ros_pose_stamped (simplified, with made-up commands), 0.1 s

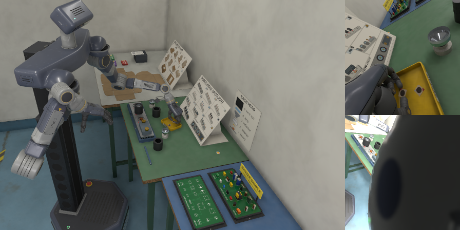R 212 -231 367, 0 0 -100, 68 73 1, 96, tips 15 -12 123, 21 106 124, 4 106 125, -13 107 122, -28 104 102. L 517 335 14, -1 0 -100, -82 57 0, 11, tips 17 -28 107, 18 -64 108, 6 -44 67, -10 -41 60, -21 -40 54. Base. Camera 608 -1134 1106, -6 82 -57, 99 12 7
right_pose: {position: {x: 0.2118, y: -0.2307, z: 0.3671}, orientation: {x: 0.364, y: 0.931, z: 0.002, w: 0.001}}
right_gripper: {position: 0.0960}
right_thumb: {thumb_x: 0.0150, thumb_y: -0.0121, thumb_z: 0.1230}
right_index: {index_x: 0.0211, index_y: 0.1057, index_z: 0.1242}
right_middle: {middle_x: 0.0040, middle_y: 0.1063, middle_z: 0.1253}
right_ring: {ring_x: -0.0125, ring_y: 0.1067, ring_z: 0.1216}
right_little: {little_x: -0.0281, little_y: 0.1044, little_z: 0.1022}
left_pose: {position: {x: 0.5171, y: 0.3349, z: 0.0136}, orientation: {x: 0.464, y: -0.886, z: 0.000, w: 0.005}}
left_gripper: {position: 0.0107}
left_thumb: {thumb_x: 0.0167, thumb_y: -0.0284, thumb_z: 0.1065}
left_index: {index_x: 0.0176, index_y: -0.0637, index_z: 0.1079}
left_middle: {middle_x: 0.0062, middle_y: -0.0444, middle_z: 0.0672}
left_ring: {ring_x: -0.0098, ring_y: -0.0413, ring_z: 0.0595}
left_little: {little_x: -0.0213, little_y: -0.0404, little_z: 0.0539}
base: {forward: 0.0000, left: 0.0000, turn_left: 0.000}

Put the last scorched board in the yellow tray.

right_pose: {position: {x: 0.2111, y: -0.2309, z: 0.3671}, orientation: {x: 0.364, y: 0.931, z: 0.002, w: 0.001}}
right_thumb: {thumb_x: 0.0149, thumb_y: -0.0120, thumb_z: 0.1231}
right_index: {index_x: 0.0211, index_y: 0.1056, index_z: 0.1243}
right_ring: {ring_x: -0.0126, ring_y: 0.1067, ring_z: 0.1216}
left_pose: {position: {x: 0.5171, y: 0.3356, z: 0.0009}, orientation: {x: 0.464, y: -0.886, z: 0.000, w: 0.003}}
left_gripper: {position: 0.0085}
left_thumb: {thumb_x: 0.0167, thumb_y: -0.0289, thumb_z: 0.1056}
left_index: {index_x: 0.0176, index_y: -0.0617, index_z: 0.1069}
left_middle: {middle_x: 0.0062, middle_y: -0.0444, middle_z: 0.0673}
left_ring: {ring_x: -0.0098, ring_y: -0.0413, ring_z: 0.0605}
left_little: {little_x: -0.0213, little_y: -0.0404, little_z: 0.0549}
base: {forward: -0.0001, left: 0.0000, turn_left: 0.000}
